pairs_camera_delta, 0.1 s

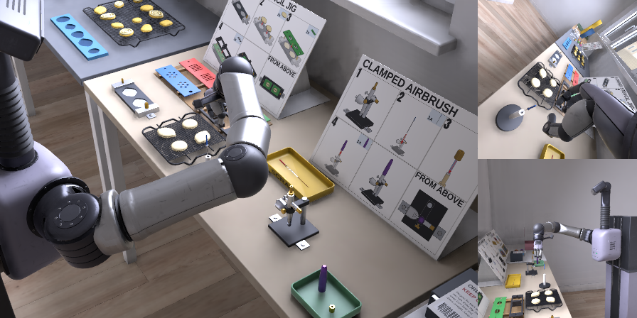R -54 -85 1437, 1 79 61, -40 -56 73, 11, tips 15 23 91, 14 56 92, 6 36 62, -8 34 56. Base. Camera 972, -1 -80 -61

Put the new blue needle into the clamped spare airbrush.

position x=-18 y=+12 z=+2 rotation rx=-0.6 ry=-6.6 rz=-4.9 grip=-1 thumb thumb_x=+0 thumb_y=+1 thumb_z=+0 index index_x=+0 index_y=+0 index_z=+0 middle middle_x=+0 middle_y=+0 middle_z=+0 ring ring_x=+0 ring_y=+0 ring_z=+0 | base forward=+0 left=+0 turn_left=+0.0
